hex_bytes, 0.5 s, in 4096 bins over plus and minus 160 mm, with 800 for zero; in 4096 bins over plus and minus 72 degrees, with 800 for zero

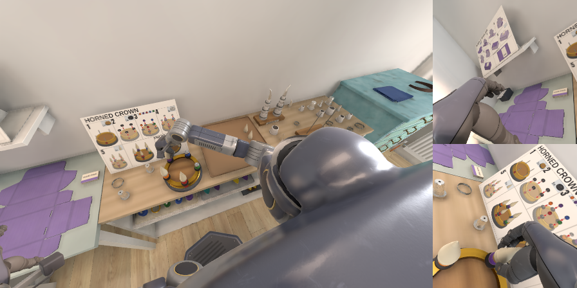R -236 586 394, 0 100 -1, -91 1 42, 19, tips 14 28 124, 24 63 126, 6 61 125, -10 42 57, -22 41 51. L -484 433 21, -46 83 33, 67 56 -49, 96, tips 15 12 123, 21 -106 124, 4 -106 125, -13 -107 122, -28 -104 102. Base. Head -37 52. Camera 697, 0 79 62, 100 0 0

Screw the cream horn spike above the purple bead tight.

7F87FF8027F77FDDD7F3880C7F980A80080080080080080080280C7EF8008008008038027FC800800800000800800800800800800800800800800800800800800800800800800800800
